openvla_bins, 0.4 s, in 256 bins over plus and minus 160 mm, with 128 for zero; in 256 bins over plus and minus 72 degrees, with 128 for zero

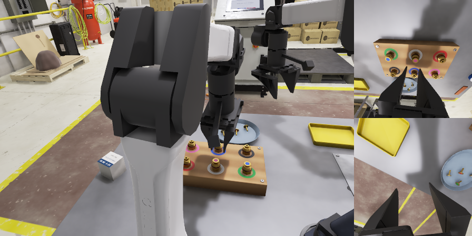R 365 -87 784, 12 88 46, -89 30 -35, 75. L 101 71 565, 15 75 65, -91 -15 38, 28. Camera 467, -8 -86 -50

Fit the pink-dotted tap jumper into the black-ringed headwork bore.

128 128 128 128 128 128 255 126 137 133 128 127 127 96
